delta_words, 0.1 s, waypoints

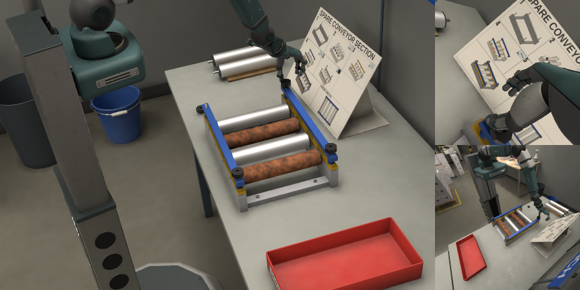R 120 1077 1769, 0 100 0, 82 0 57, 53, tips 22 15 124, 24 83 125, 7 83 126. Base. Camera 1220, -7 60 79, 99 12 0

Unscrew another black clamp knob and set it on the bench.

R left 3 near 15 cw 1 open 7t497493500i500499500m500499500 B500500500
